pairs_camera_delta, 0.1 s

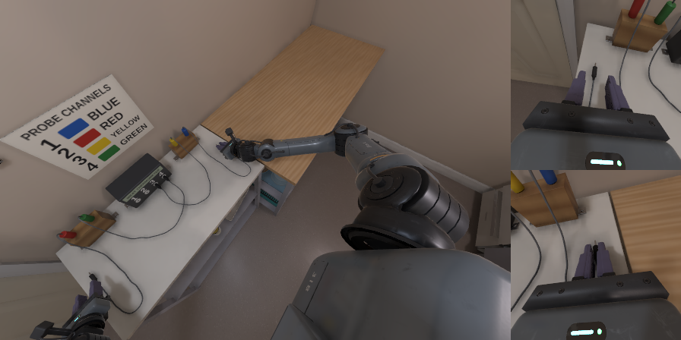R -169 -116 831, -69 -21 70, 59 -73 36, 11. L -532 389 543, -67 -19 71, 59 -72 36, 38. Base. Camera 721, 0 -44 -90

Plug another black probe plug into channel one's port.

R: position x=-15 y=+8 z=-34 rotation rx=+0.0 ry=+0.1 rz=+0.0 grip=-11 | L: position x=+0 y=+0 z=+0 | base forward=+0 left=+0 turn_left=+0.0
